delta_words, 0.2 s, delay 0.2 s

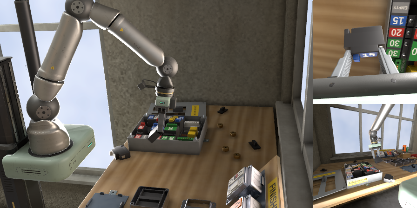R -21 564 1244, -16 98 -8, 13 10 99, 49. Camera 703, -3 36 93, 100 7 0

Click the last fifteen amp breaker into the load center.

R left 30 up 29 away 104 tipnear 3 cw 2 tipright 21 close 10
